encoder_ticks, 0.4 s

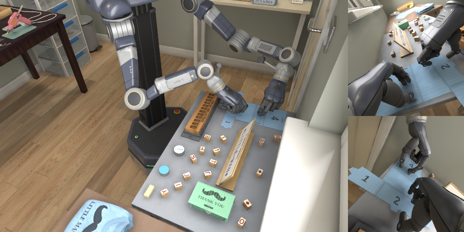R joints 19 46 -66 91 24 -72 28, 530 12 4, 5 2 -100, 90 44 5, 30, tips 16 16 107, 16 78 107, 6 43 74, -10 40 66, -21 39 60. L joints 17 59 -36 45 71 -81 -48, 615 102 18, -18 -18 -97, -50 86 -7, 22, tips 16 -29 124, 24 -65 125, 7 -65 125, -10 -40 66, -22 -39 59. Torso joints 456. Base. Camera 1027 -681 779, -58 44 -69, 64 76 -6
2259,2566,1300,3081,2323,1229,2370,30,16,16,107,16,78,107,6,43,74,-10,40,66,-21,39,60,2243,2724,1636,2563,2852,1123,1505,22,16,-29,124,24,-65,125,7,-65,125,-10,-40,66,-22,-39,59,456,0,0,2048

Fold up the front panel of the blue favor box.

2250,2564,1301,3057,2320,1249,2367,30,16,16,107,16,78,108,6,44,73,-10,40,65,-21,39,59,2240,2716,1637,2551,2853,1131,1492,24,11,-27,124,24,-65,125,6,-66,126,-9,-40,67,-21,-39,60,455,0,0,2048
